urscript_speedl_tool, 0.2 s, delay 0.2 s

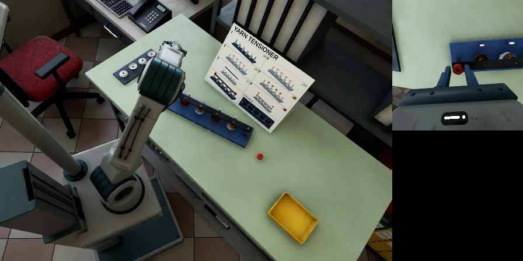R -41 941 686, -1 100 0, 89 1 -46, 33. Base. Camera 1040, 7 89 45, 100 -7 0

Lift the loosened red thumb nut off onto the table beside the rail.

speedl(in_tool([-0.001, 0.000, 0.000, 0.01, 0.05, 2.09]), a=5)
rq_move(178)
set_base([0.000, 0.000, 0.00])
